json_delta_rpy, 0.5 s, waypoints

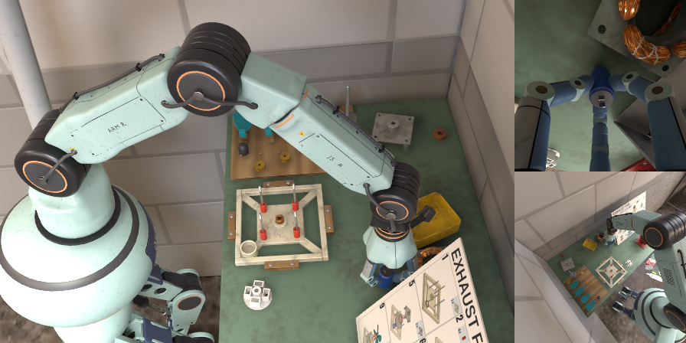R 496 -268 32, 1 0 -100, -18 -98 0, 20, tips 0 -16 145, 16 10 146, -17 10 146. Base. Camera 215 -779 1035, 8 64 -77, 96 -25 -10

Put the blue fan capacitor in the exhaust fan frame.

{"arm": {"position": {"x": 0.1, "y": 0.0, "z": 24.3}, "thumb": {"thumb_x": 0.0, "thumb_y": 27.2, "thumb_z": -17.5}, "index": {"index_x": -34.6, "index_y": -20.3, "index_z": -28.7}, "middle": {"middle_x": 35.7, "middle_y": -20.4, "middle_z": -29.3}}}
